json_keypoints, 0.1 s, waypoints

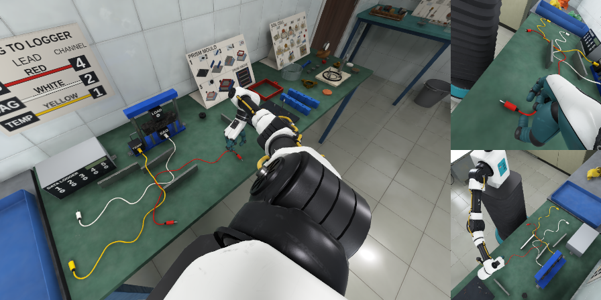R 301 -543 38, -23 7 -97, 30 95 0, 16, tips 17 25 106, 17 69 108, 6 44 74, -10 40 66, -21 39 59. Base. Head -55 51. Camera 36 -69 703, 36 -51 -78, -82 -57 0
{"arm": {"points": [327.8, -551.2, 155.0, 295.2, -559.6, 38.4, 305.9, -525.4, 38.5], "thumb": [16.8, 25.2, 106.1], "index": [17.3, 68.6, 107.8], "middle": [6.5, 43.7, 74.0], "ring": [-9.8, 40.3, 65.9], "little": [-21.4, 39.3, 59.3]}, "base": [0.0, 0.0, 0.000], "head": [-0.959, 0.891]}

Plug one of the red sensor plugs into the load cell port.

{"arm": {"points": [312.9, -537.3, 123.7, 281.0, -546.2, 7.0, 291.9, -511.7, 7.0], "thumb": [15.8, 24.7, 105.2], "index": [17.3, 69.2, 108.0], "middle": [6.5, 42.7, 72.4], "little": [-21.2, 39.3, 59.4]}, "base": [0.1, 0.1, 0.000], "head": [-0.957, 0.891]}
